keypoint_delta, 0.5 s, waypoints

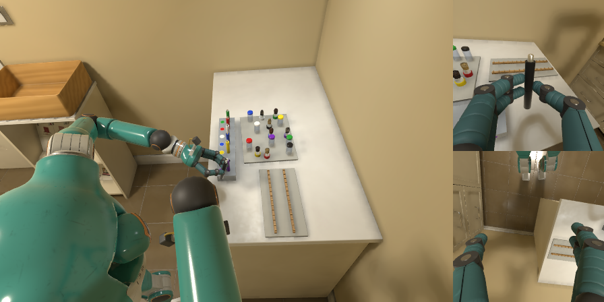R -76 590 219, 0 100 0, -20 0 98, 126, tips 0 -75 146, 12 74 147, -12 74 147. L -71 743 576, 88 35 -31, -30 -10 -95, 9, tips 0 14 145, 12 -12 146, -12 -13 146. Base. Camera 1670, -6 75 66, 100 7 0

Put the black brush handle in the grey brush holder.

R500501500500499500500499500 L475532553535452606514446591t500490496i500509496m500508497 B500500500
